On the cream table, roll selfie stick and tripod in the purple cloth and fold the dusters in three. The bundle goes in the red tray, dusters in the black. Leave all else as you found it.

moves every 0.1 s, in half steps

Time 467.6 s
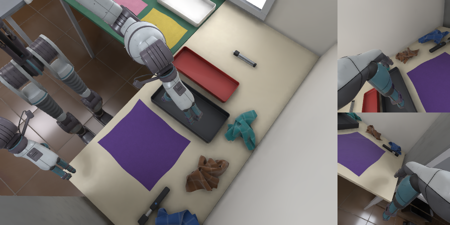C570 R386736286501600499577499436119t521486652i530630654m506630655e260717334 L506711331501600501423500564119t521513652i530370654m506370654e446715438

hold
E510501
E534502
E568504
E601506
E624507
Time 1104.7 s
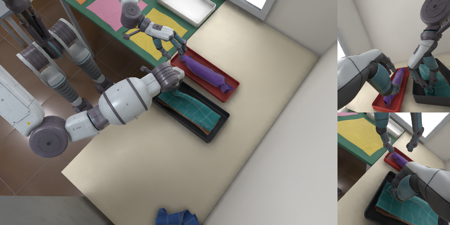C570 R499748373489598485559518579000t522553651i530571654m506567653e395693300 L503728404546581463417554516044t522474653i530410655m506409654e441677542

R493502492510500492500
R495502493508500493500
R496502495507500495500
R497500499
hold
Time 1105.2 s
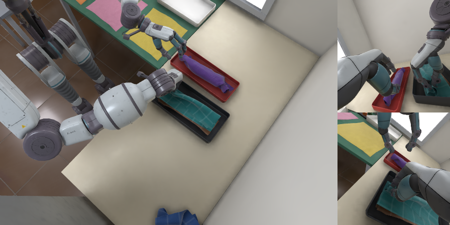C570 R498748371494599492559510580000t522553651i530571654m506567653e390695298 L503728404546581463417554516044t522474653i530410655m506409654e441677542

R500500500
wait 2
R500498500498500501500
R500494500495500504500
R500490500492500507500
R499488498488500508500
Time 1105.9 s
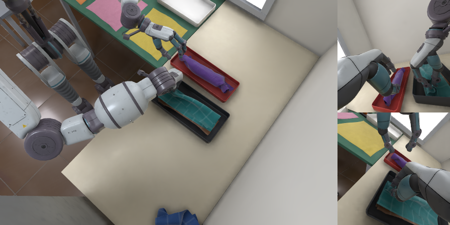C570 R498747371491599489559514579000t522553651i530571654m506567653e392694298 L503728404546581463418554516044t522474653i530410655m506409654e441677541

R499486498488500508500
R499486498488500508500
R499486498488500508500
R500486500488500508500
R497488499490500508500
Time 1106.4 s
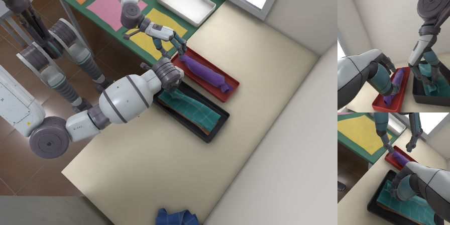C570 R497744370485597479558525577000t522553651i530571654m506567653e398690299 L503728404546581463417554516044t522474653i530410655m506409654e441677541

R495494498490500508500
R493498492494500506500
R493500492495500504500
R492502488497500503500
R492500490495500504500
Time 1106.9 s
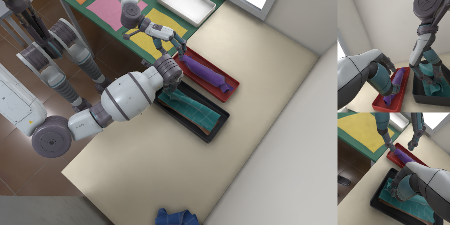C570 R496743369480594473557533575000t522553651i530571654m506567653e400688299 L503728404546581463417554516044t522474653i530410655m506409654e441677541

R492500490
R490502491497500503500
R493504492497500503500
R494506494
R499508498498500501500
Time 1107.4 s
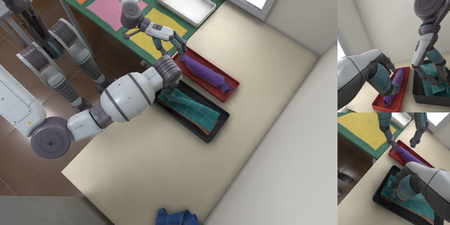C570 R494744366478593470556537574000t522553651i530571654m506567653e400688298 L503728404546581463417554516044t522474653i530410655m506409654e441677542

R500510500
R501508502
R501510502
R503510501
R503508503502500499500
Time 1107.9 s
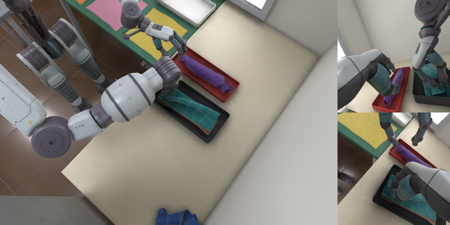C570 R494746366478593470556537574000t522553651i530571654m506567653e400688299 L503728404546581463417554516044t522474653i530410655m506409654e441677541

R506504506505500496500
R507504508507500495500
R507504508506500494500
R507504508504500494500
R507504508505500496500
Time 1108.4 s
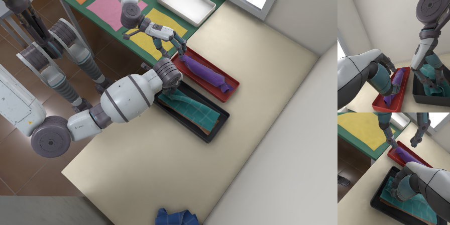C570 R495747368481595474557532576000t522553651i530571654m506567653e399690299 L503728404546581463417554516044t522474653i530410655m506409654e441677541

R507504508507500495500
R507504508507500495500
R505504509507500495500
R507502508508500493500
R507502508508500493500
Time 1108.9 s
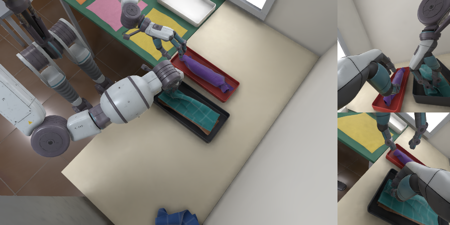C570 R497748371485597480558525578000t522553651i530571654m506567653e397692300 L503728404546581463417554516044t522474653i530410655m506409654e441677541

R506502506508500493500
R505502507507500495500
R505504507507500495500
R505502507505500496500
hold
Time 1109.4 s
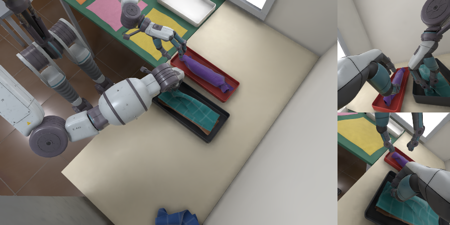C570 R499749373489598486559518579000t522553651i530571654m506567653e395694301 L503728404546581463417554516044t522474653i530410655m506409654e441677542

hold
hold
R499500498503500497500
R499502496507500495500
R496502495511500494500e479506488
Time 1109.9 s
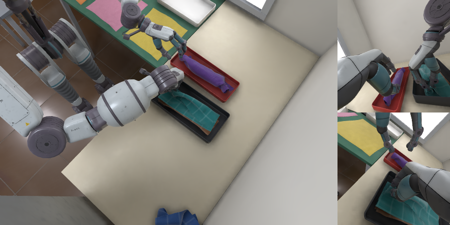C570 R499749373491599488559515579000t522553651i530571654m506567653e393695300 L503728404546581463417554516044t522474653i530410655m506409654e441677542

R496502495512500492500
R494504494511500490500
R494506494513500489500
R494504494514500491500
R494502489512500492500
